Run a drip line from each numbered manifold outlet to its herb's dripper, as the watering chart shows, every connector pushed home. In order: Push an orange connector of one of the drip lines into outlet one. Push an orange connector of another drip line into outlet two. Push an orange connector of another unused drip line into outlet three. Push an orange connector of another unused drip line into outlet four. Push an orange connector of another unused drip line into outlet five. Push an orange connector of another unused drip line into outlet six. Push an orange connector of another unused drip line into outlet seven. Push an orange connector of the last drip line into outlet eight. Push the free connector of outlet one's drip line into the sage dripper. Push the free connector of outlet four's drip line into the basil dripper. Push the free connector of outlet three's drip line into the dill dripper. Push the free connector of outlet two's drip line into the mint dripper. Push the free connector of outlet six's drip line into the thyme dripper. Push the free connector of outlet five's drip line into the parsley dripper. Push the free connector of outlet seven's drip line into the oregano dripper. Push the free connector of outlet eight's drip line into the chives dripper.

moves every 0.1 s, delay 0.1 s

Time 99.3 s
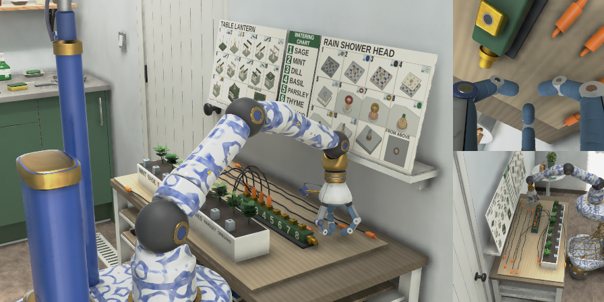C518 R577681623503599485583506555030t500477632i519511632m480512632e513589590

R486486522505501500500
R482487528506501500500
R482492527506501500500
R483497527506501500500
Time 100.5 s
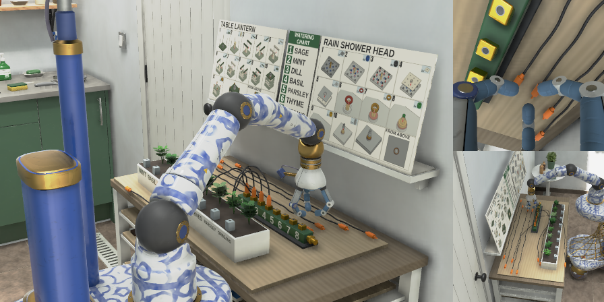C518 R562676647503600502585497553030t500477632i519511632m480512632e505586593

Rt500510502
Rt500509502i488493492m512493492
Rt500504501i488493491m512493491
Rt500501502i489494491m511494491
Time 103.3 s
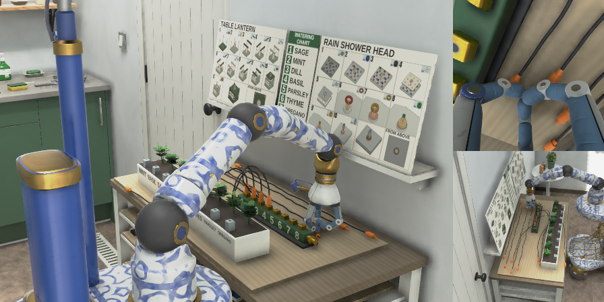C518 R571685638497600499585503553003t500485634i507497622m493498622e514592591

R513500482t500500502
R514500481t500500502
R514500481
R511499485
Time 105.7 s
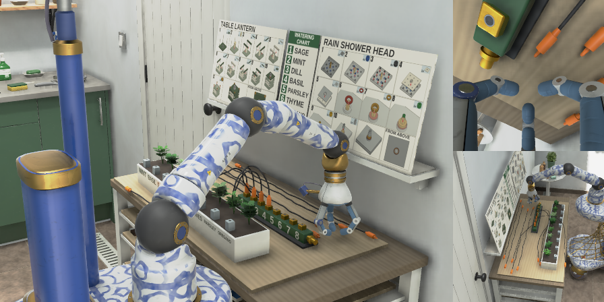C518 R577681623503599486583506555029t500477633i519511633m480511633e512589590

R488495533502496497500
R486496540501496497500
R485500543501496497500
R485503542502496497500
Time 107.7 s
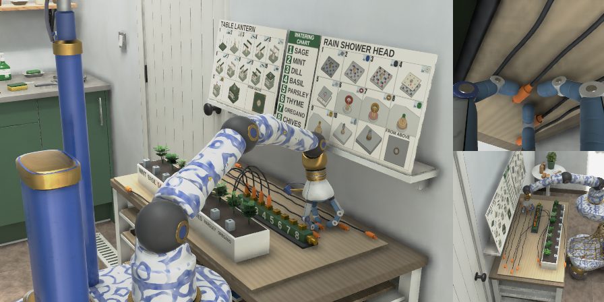C518 R572688650513599490577497564029t500477633i519511632m480511633e510603600

Ri502501501
Rt500504499i499499501m503499500
R500500499t500506499i497498501m505498500
Rt500505500m504497500
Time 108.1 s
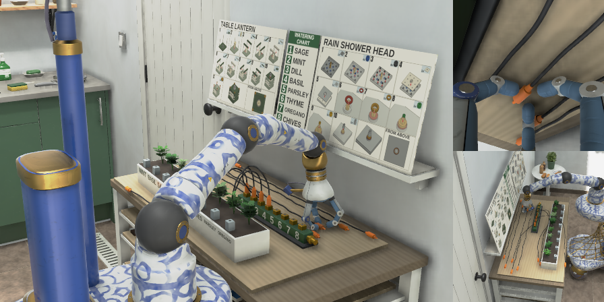C518 R572688650513599490577497564028t500478633i519511632m481511633e510603600

R500500499t500504500i496498501m504497500
Rt500503500i496498500m504497500
Rt500499500i496498500m505497500
R500501500t500500499i499500499m501499499
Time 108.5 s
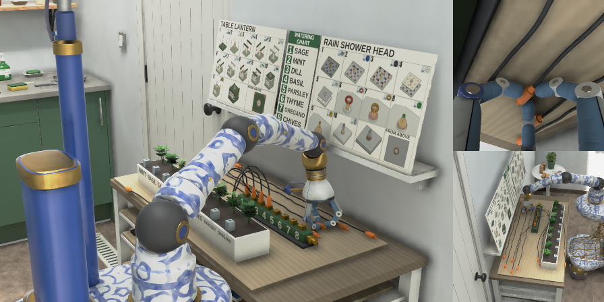C518 R572688650513599490577497563018t500484633i515509633m485509633e510603600

R500502500t500506496i493495495m508495494
Rt500513491i486491488m515491487
R500502500t500516489i481489484m519488483
Rt500516490i482489485m517488484
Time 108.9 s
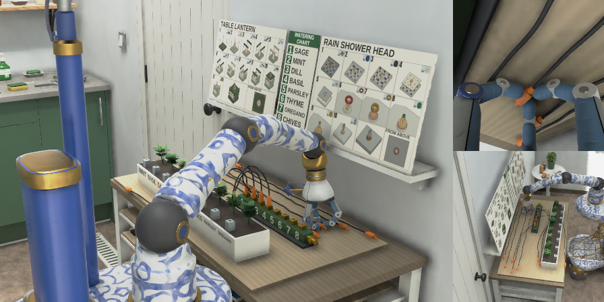C518 R572688650513599489577497563011t500484631i511508630m491508631e510603600

Rt500513493i487491490m510490490
Rt500511494i489491491m507490492
R500496500t500512494
R500491500
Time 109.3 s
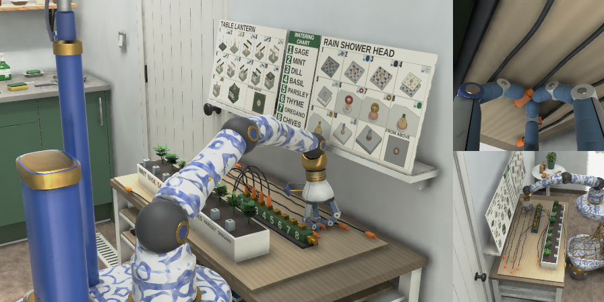C518 R572689650513599490577497563009t500485631i510508630m496509629e510603600

R499484501
R498481502
R498487502
R499495500
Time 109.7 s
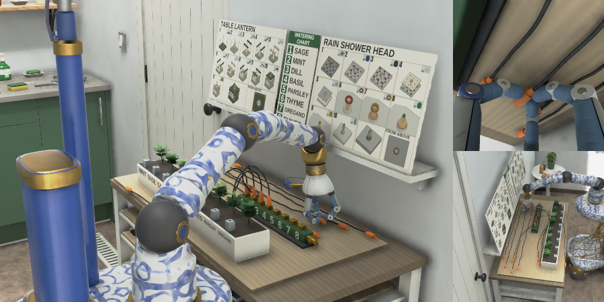C518 R571683650513599490577497563009t500485632i509508630m496509629e509601600

hold
hold
hold
R494491504503499504500
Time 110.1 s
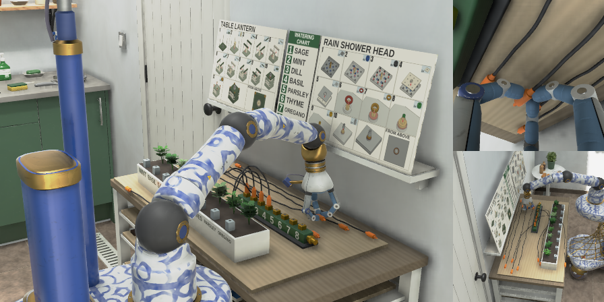C518 R571682650513599490577497563009t500485632i509508630m496509629e509600599

R488481508507497507500
R483473510510496510500
R480469510512496512500t500513492i487490490m508489491
R479469509513495513500
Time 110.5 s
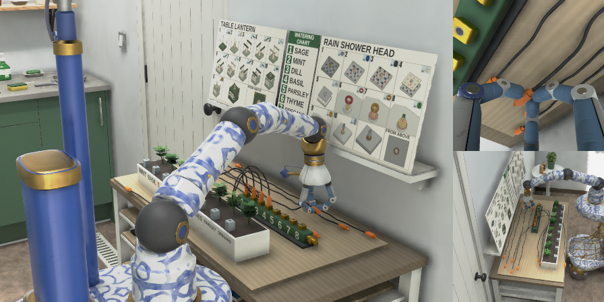C518 R566675653504600498575498566009t500485632i509508630m496509629e509595596

R479471506513495513500t500515491i485489488m510488489
R479476504512495513500t500516489i484488485m512487486e503482484
R480480502512495513500t500517489i483487484m513486485e504485484
R482484500513495513500e507487483
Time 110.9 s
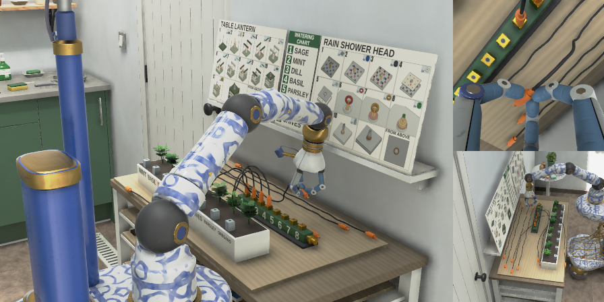C518 R557663657486598516571498571008t500486632i509508631m496509630e510586589

R483487499513495514500
R484491498513495514500
R485495498513495513500
R487498497513495513500
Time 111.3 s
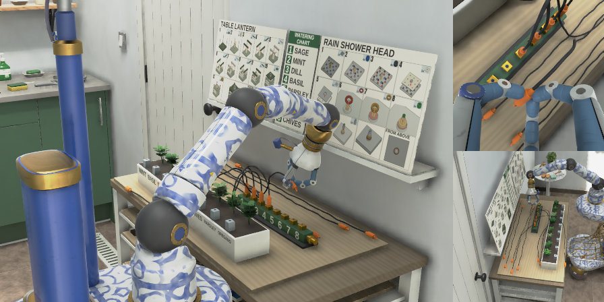C518 R549658657467589531566498575008t500486632i509508631m496509630e514581582

R488501496513495514500
R490504496513495514500
R491506496513495513500
R492507496513495513500
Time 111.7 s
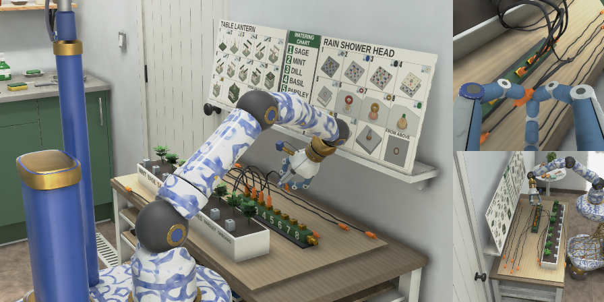C518 R543657656449574544561495579008t500486632i509508631m496509630e520582576

R494508496513495513500
R495508496512495513500
R496508497512495513500t500516490i484488485m512487487
R497508497513495513500t500514491i486489487m510488488
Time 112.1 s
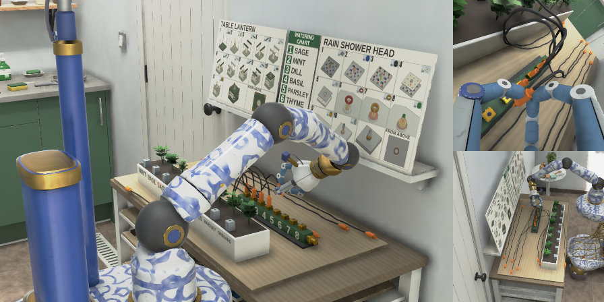C518 R540660655434555551556491582008t500486632i509508631m496509630e528589573

R497508498513495513500t500513492i487490489m508489490
R498506498513495513500t500514491i486488487m510487488
R499505499513496513500i487489488m509488489
R499504499511496511500t500513492i487489489m508489490
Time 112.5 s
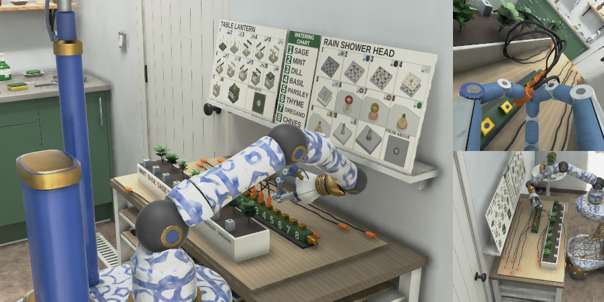C518 R538663654422532554552485584008t500486632i509508631m496509630e536602572

R500502499508497508500t500514491i486488487m510487488
R500501499505498504500t500513492i488489489m509488490
R500500500502500502500
hold
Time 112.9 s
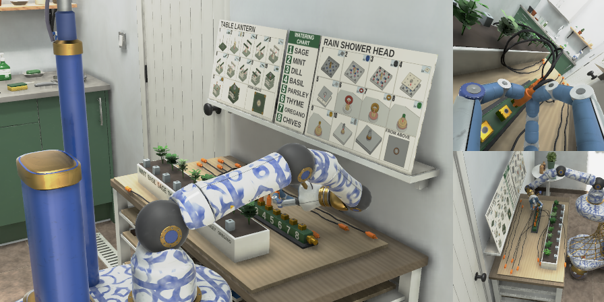C518 R538663654417516553550481585008t500486632i509508631m496509630e540612572

hold
hold
hold
R501507498502496502500
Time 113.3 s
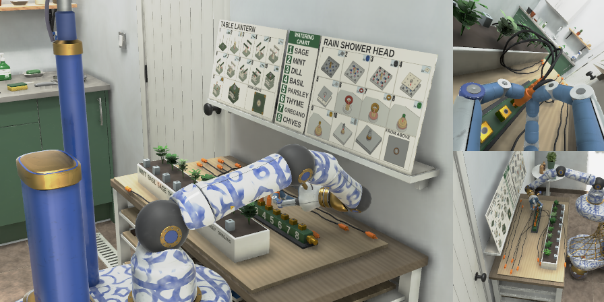C518 R538663654417515553550481584008t500486632i509508631m496509630e540612572

R502513497503492503500
R501514499502494503500t500514491i486489488m510488489
R499509502t500513492i487489489m509489490
R498505503
